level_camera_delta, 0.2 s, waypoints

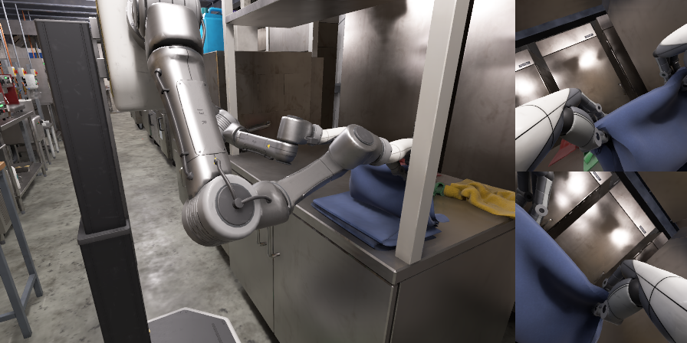R 396 259 694, 60 79 9, 70 -58 42, 2, tips 17 39 135, 25 57 137, 2 56 137, -11 51 132. L 309 262 871, 60 80 -1, -77 58 -26, 1, tips 17 -42 134, 31 -57 136, 8 -61 137, -12 -54 132. Base. Camera 1280, -1 32 95, 100 2 0

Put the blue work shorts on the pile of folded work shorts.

R476523490500500500498t505536482i494477490m503486493r500501500 L476523490500500501499t504466483i490518490m498515493r500502499 B500500500
